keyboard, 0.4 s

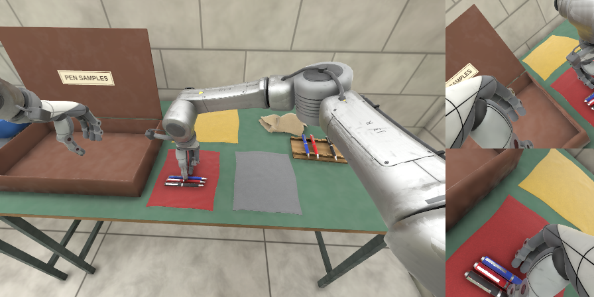R -124 528 433, -2 91 -42, 5 42 90, 26, tips 15 29 134, 26 71 136, 7 72 135, -11 43 71. L -348 340 379, 0 100 0, -14 0 -99, 39, tips 14 -23 134, 25 -78 136, 6 -78 135, -11 -79 131. Base. Camera 1373, 0 69 73, 100 0 0

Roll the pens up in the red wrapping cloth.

R> d2 r22 s1 z2 thumb 0 -1 0 index 0 2 0 middle 0 1 0 ring 0 0 2 L> d30 f19 s11 e3 x10 thumb 1 -5 1 index 0 7 0 middle 0 5 0 ring 0 6 0
